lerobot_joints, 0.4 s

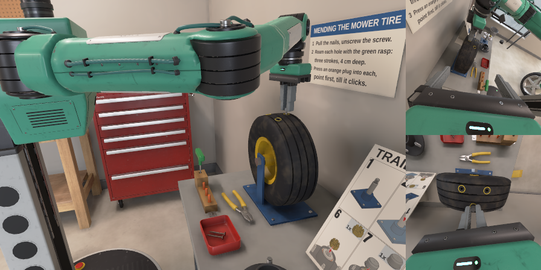R joints 88 37 -79 80 -94 99 -146, 690 -244 314, 0 1 -100, -15 99 1, 12. L joints 73 23 -48 76 -73 84 -32, 678 27 423, -12 -80 -58, -97 -2 23, 110. Torso joints 636. Base. Camera 253 -846 483, 27 91 -32, 95 -30 -6
{"right_j1.pos": 87.7, "right_j2.pos": 37.1, "right_j3.pos": -78.6, "right_j4.pos": 80.1, "right_j5.pos": -93.5, "right_j6.pos": 99.2, "right_j7.pos": -146.3, "right_grip.pos": 11, "left_j1.pos": 73.3, "left_j2.pos": 23.1, "left_j3.pos": -47.9, "left_j4.pos": 75.8, "left_j5.pos": -72.8, "left_j6.pos": 84.4, "left_j7.pos": -32.4, "left_grip.pos": 100, "t1.pos": 635.6, "forward.pos": 0.0, "left.pos": 0.0, "turn_left.pos": 0.0}

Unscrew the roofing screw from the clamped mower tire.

{"right_j1.pos": 87.7, "right_j2.pos": 37.2, "right_j3.pos": -78.5, "right_j4.pos": 80.3, "right_j5.pos": -93.3, "right_j6.pos": 99.1, "right_j7.pos": -153.5, "right_grip.pos": 0, "left_j1.pos": 73.3, "left_j2.pos": 23.1, "left_j3.pos": -47.9, "left_j4.pos": 75.9, "left_j5.pos": -72.7, "left_j6.pos": 84.4, "left_j7.pos": -32.4, "left_grip.pos": 100, "t1.pos": 635.8, "forward.pos": -0.1, "left.pos": 0.0, "turn_left.pos": 0.0}
